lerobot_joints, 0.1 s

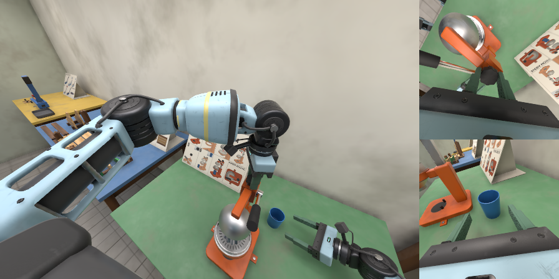R joints 53 44 -54 80 -48 37 -92, 537 -171 65, 36 87 -34, 92 -38 0, 82. L joints 122 14 -93 88 -81 90 3, 494 18 304, 0 0 -100, 95 32 0, 35. Torso joints 441. Base. Camera 176 33 652, 77 31 -56, 38 -93 0
{"right_j1.pos": 52.6, "right_j2.pos": 44.1, "right_j3.pos": -53.6, "right_j4.pos": 80.1, "right_j5.pos": -48.2, "right_j6.pos": 37.3, "right_j7.pos": -92.4, "right_grip.pos": 75, "left_j1.pos": 121.7, "left_j2.pos": 14.0, "left_j3.pos": -92.6, "left_j4.pos": 87.8, "left_j5.pos": -81.1, "left_j6.pos": 90.2, "left_j7.pos": 2.5, "left_grip.pos": 32, "t1.pos": 441.4, "forward.pos": 0.0, "left.pos": 0.0, "turn_left.pos": 0.0}

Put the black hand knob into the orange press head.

{"right_j1.pos": 52.6, "right_j2.pos": 44.1, "right_j3.pos": -53.7, "right_j4.pos": 80.2, "right_j5.pos": -48.2, "right_j6.pos": 37.2, "right_j7.pos": -92.4, "right_grip.pos": 75, "left_j1.pos": 120.3, "left_j2.pos": 14.6, "left_j3.pos": -90.6, "left_j4.pos": 88.1, "left_j5.pos": -82.0, "left_j6.pos": 90.9, "left_j7.pos": -24.1, "left_grip.pos": 23, "t1.pos": 441.5, "forward.pos": 0.0, "left.pos": 0.0, "turn_left.pos": 0.0}
